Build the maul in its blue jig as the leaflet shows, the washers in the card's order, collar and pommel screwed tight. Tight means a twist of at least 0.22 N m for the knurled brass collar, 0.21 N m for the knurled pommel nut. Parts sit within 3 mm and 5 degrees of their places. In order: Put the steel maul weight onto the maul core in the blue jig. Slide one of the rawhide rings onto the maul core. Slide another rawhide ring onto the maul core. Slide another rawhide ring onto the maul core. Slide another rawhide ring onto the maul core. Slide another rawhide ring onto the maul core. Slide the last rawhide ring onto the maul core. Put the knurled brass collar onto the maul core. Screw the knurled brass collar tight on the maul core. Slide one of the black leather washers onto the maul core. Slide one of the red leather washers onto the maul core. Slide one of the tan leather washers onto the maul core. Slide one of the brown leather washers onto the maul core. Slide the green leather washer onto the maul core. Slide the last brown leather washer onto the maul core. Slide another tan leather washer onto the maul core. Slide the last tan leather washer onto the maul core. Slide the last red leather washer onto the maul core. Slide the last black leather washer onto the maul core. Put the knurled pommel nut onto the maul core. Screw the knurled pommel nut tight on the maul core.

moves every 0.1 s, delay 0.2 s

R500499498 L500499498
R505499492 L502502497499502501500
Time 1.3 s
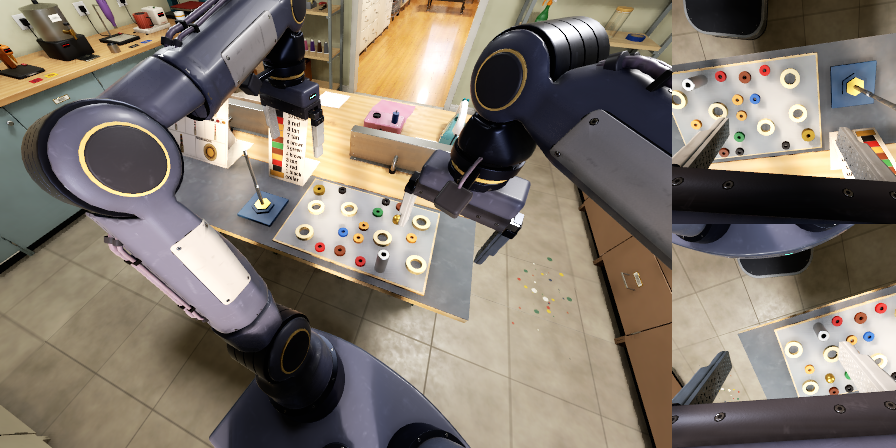C552 R538578305500600500417500556110e571532235 L476577366500600500417500556110e447534295

R512499481 L506505494498506501494
R521500467 L511510490497511503500
R527499456 L514513487496515504490
R531499451 L516516486496517505500
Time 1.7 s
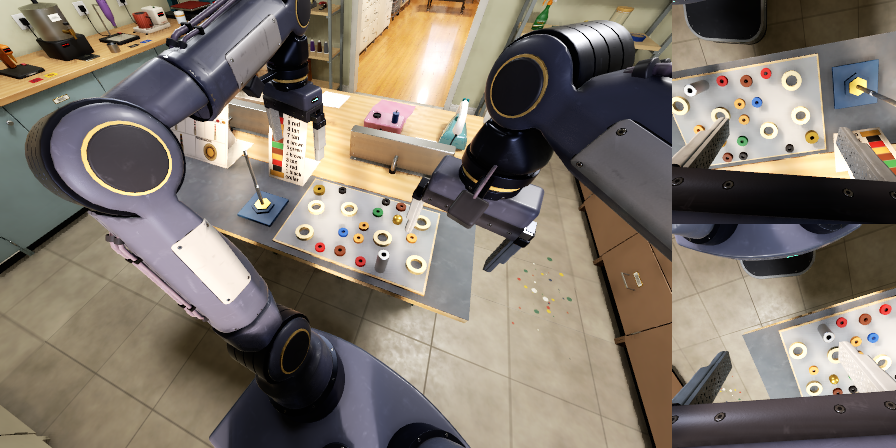C552 R542578301500600500417500556110e572532231 L478579365499600498421500561107e448534295

R532499451 L516516487496517504496
R532500451 L515517487496517505500
R531499451 L514517487496517505496
R532499449 L515517487496518506500
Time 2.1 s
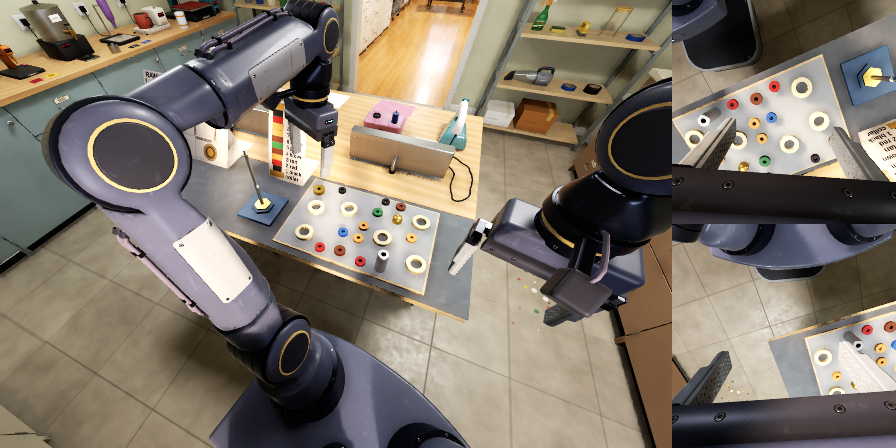C552 R554578282500600500417500556110e577533211 L484586360491599493437500578096e449534297

R532499450 L515516488497517506496
R532500451 L515516488497517506500
R532499451 L515516488498517506496
R532499450 L515517489498517506500
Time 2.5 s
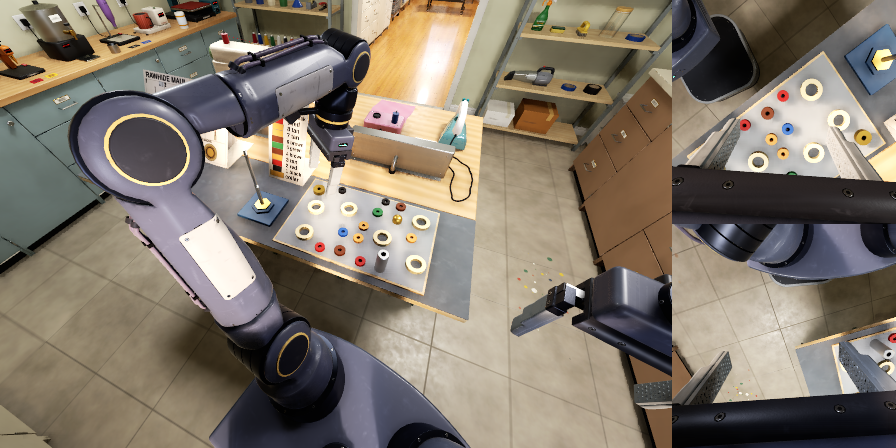C552 R568578262500600500417499556110e577539189 L491593355481598491459500591088e451535300

R531499451e495523463 L515517489498517506496
R528499456e497522470 L515517489499517506500
R523499465e494516478 L515516489500517506496
R514499477e491509487 L515516490500518507500
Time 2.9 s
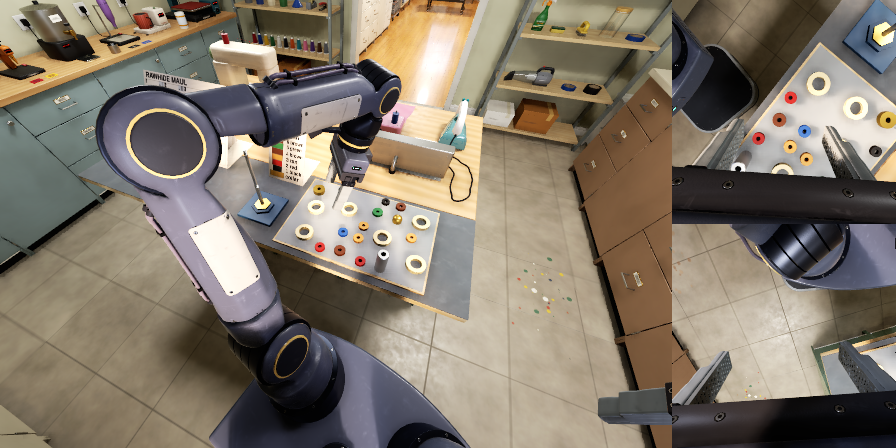C552 R581579242499600501417499556110e574548171 L497601351470595494482500598080e455535304

R506499490e494502495 L515516491500518507496
L515517491500518507500
L515517491501517506496
L516517490501517506500
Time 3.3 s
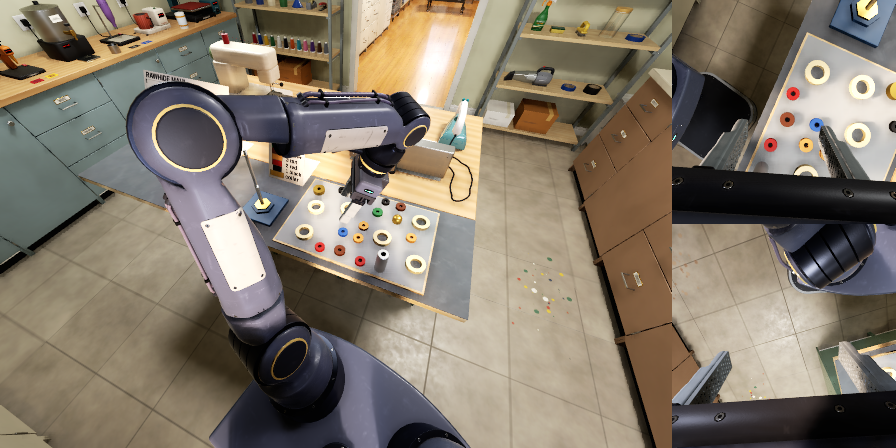C552 R587579234500600500417500556110e572553165 L504608347459591505511500599072e461536309

L516517490502517506496
L516516491502517506500
L516516492502517506496
L516516491503517506500
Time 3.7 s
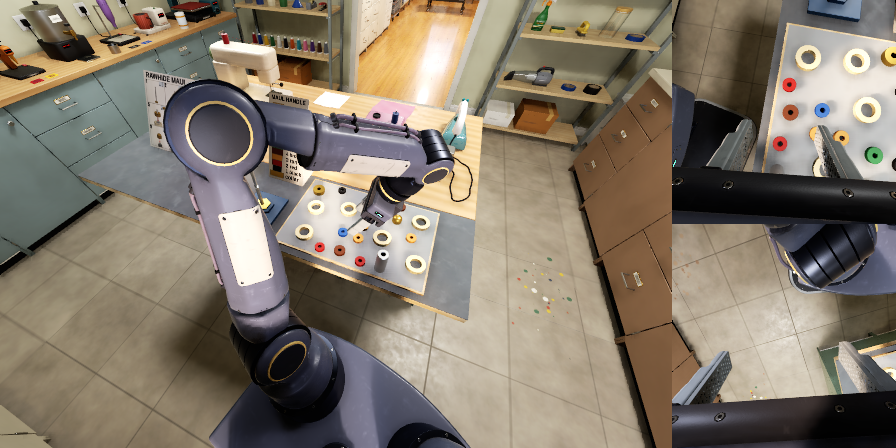C552 R587579234500600500417500556110e572553165 L510615343454587516532500595064e466536312

L516517491504518506496
L517516491504518505500
L517516491504518505497
L517516492504517505500
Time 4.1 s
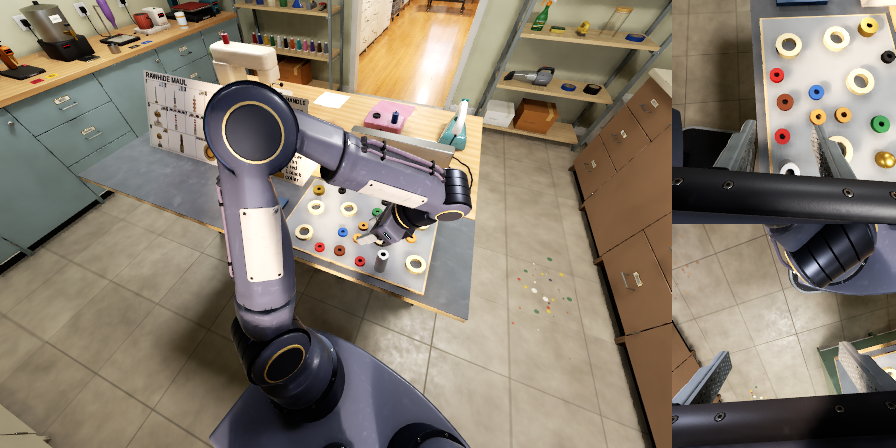C552 R587579234500600500417500556110e572553165 L517622340452582531555500584056e474538315

L517517492504517505496
L517516492505517504500
L518516491505517504500
L516514492505516503500
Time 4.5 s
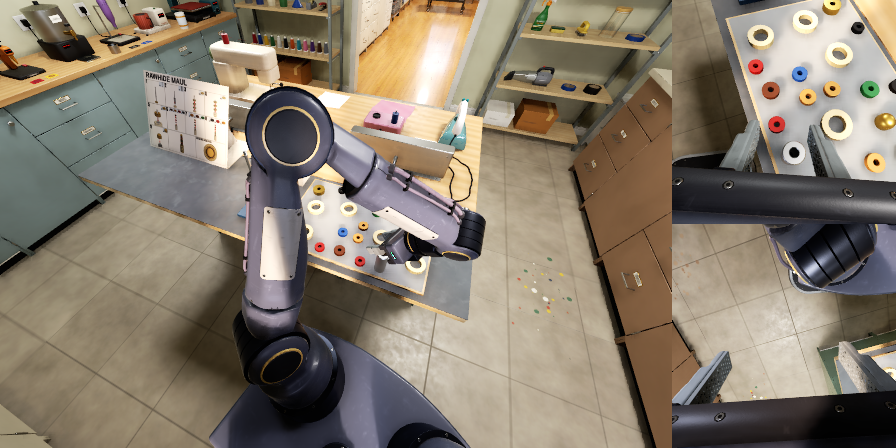C552 R587579234500600500417500556110e572553165 L526629337457576549576500565049e487541317

L513511494504513502500
L508507496502508501500
L503503498501503500503
hold
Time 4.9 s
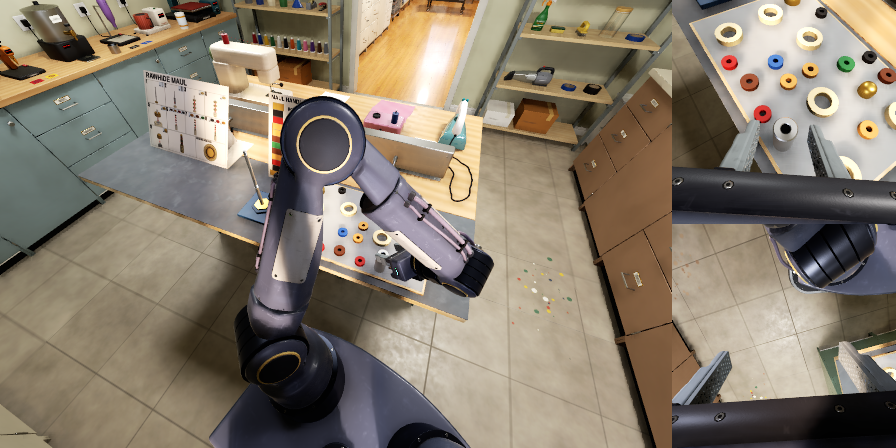C552 R587579234500600500417500556110e572553165 L531634334464571561586500551049e495543316

L498500500500500500500
hold
L499500500500500500494
hold
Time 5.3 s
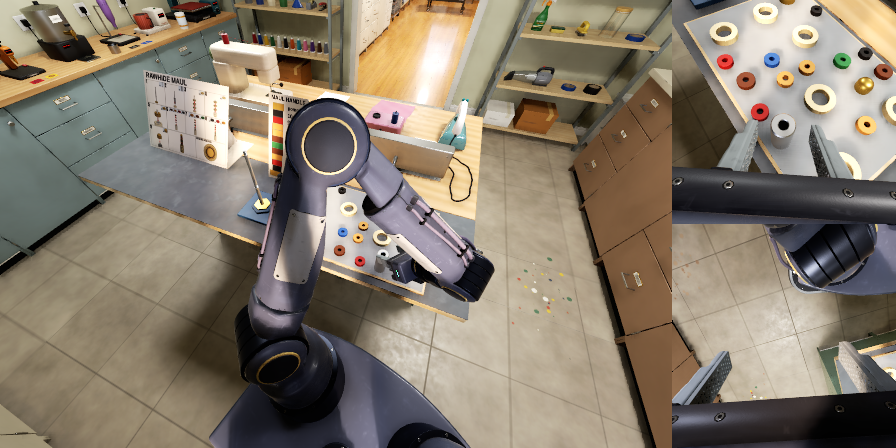C552 R587579234500600500417500556110e572553165 L532635334465571561587500550052e495543316

L499499499
hold
hold
hold
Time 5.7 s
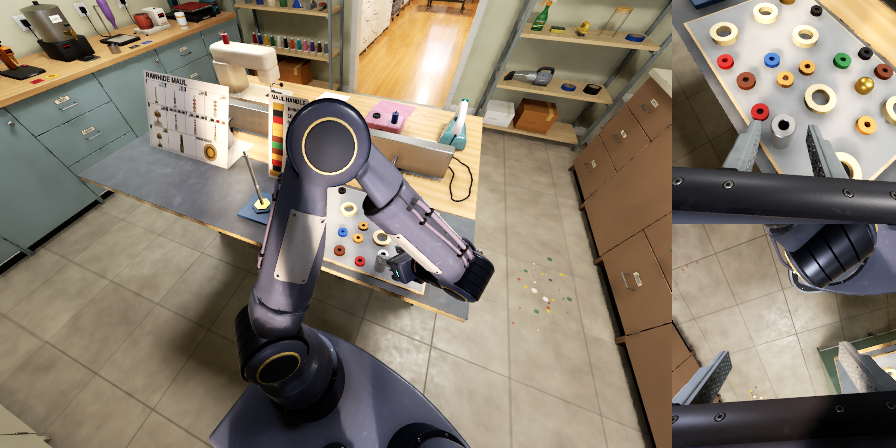C552 R587579234500600500417500556110e572553165 L532635334465571561587500550046e495543316

hold
R498499500
L498499500
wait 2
L498501501
L496505506
L493510512
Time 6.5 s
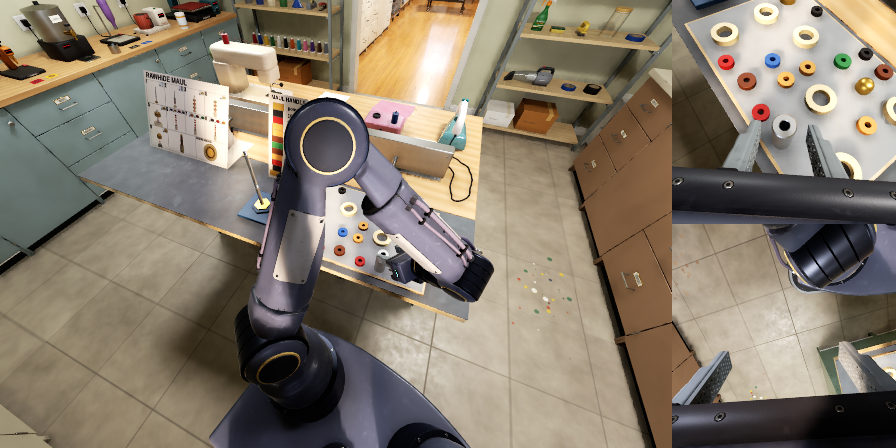C552 R586578234500600500417500556110e572553165 L531634334465571561587500550046e495543316

L492515513
L494519510500500500491
L496519505
L498517501
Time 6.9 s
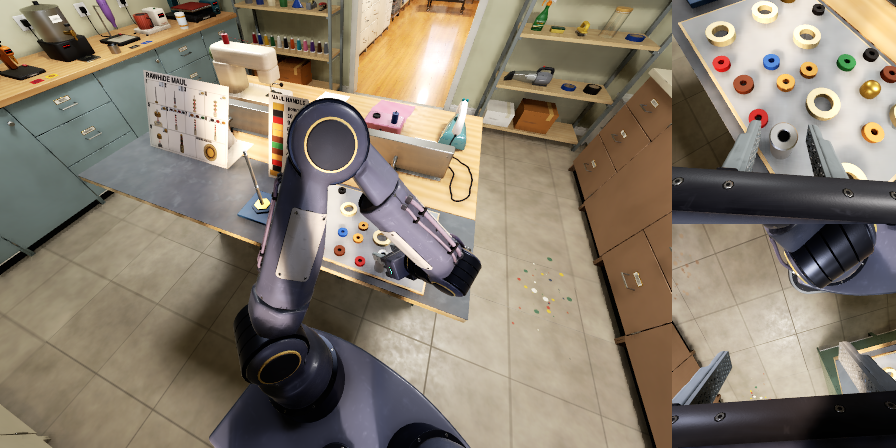C552 R586578234500600500417500556110e572553165 L529639338465571561587500550046e495544318

L499510500
hold
hold
L499499500500500500463
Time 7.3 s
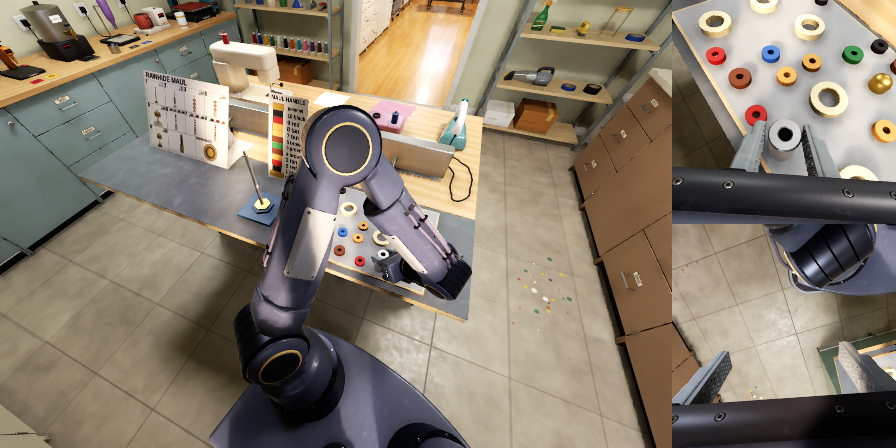C552 R586578234500600500417500556110e572553165 L529645339465571561587500550037e499547320

hold
hold
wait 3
L497488500
L494475503500499500500
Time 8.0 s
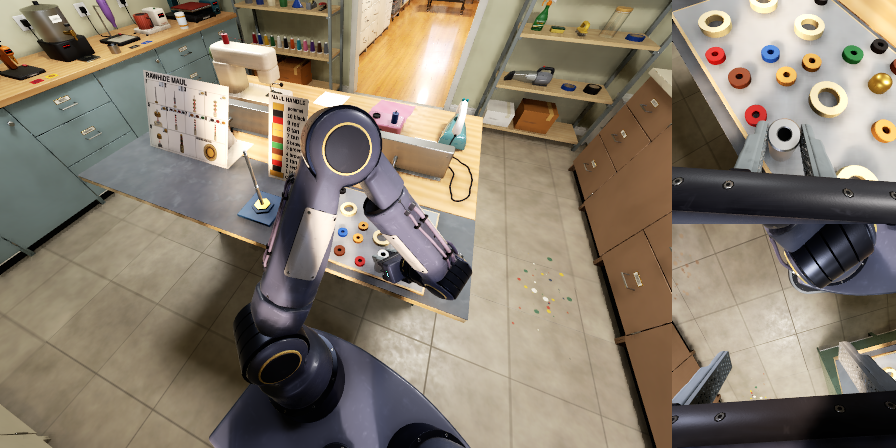C552 R586578234500600500417500556110e572553165 L529645339465571561587500550032e499547320

L484465511500497499500
R498499499 L472464519500495500500
L463464524501494500500
L460466526501493500500
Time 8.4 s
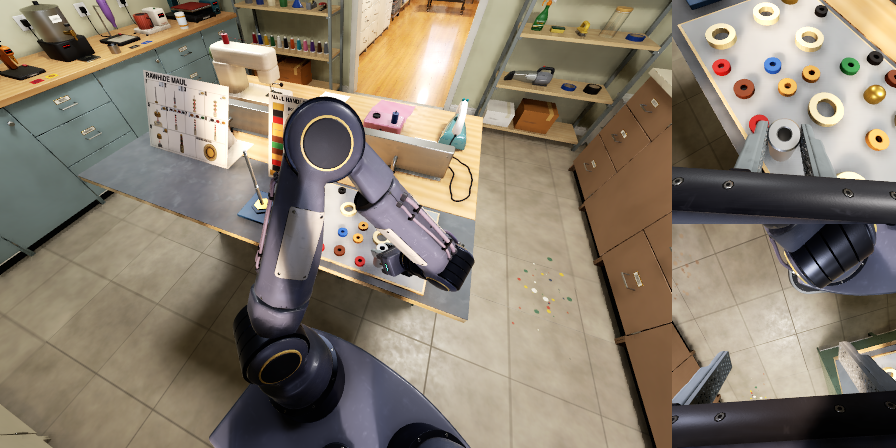C552 R586578234500600500417500556110e571553165 L526637341464571560586500551032e491543318

L461469526500493500500
L461469527500493500500
L461468527501493500500
L462468526501493501500
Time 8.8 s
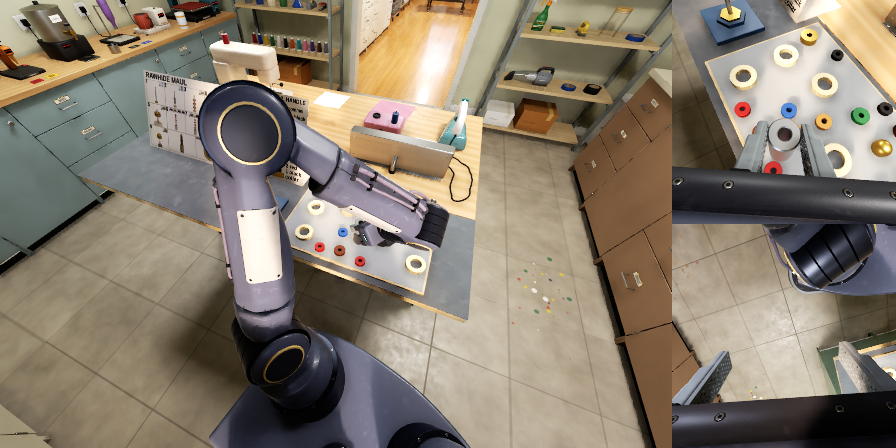C552 R586578234500600500417500556110e572553165 L509622353458571556580500560032e467536311

L461468527501493501500
L461468527500493500500
L461468526500493500500
L461468526501494500500
